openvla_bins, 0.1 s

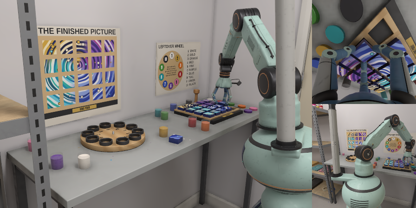R 394 -12 1648, -2 97 24, -50 20 -84, 47, tips 0 -31 146, 27 16 146, -28 16 146. Base. Camera 1297, 2 -97 -25

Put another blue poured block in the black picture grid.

128 130 128 128 128 128 58 128 128 128 128 128 128 128 128 128 128 128 128
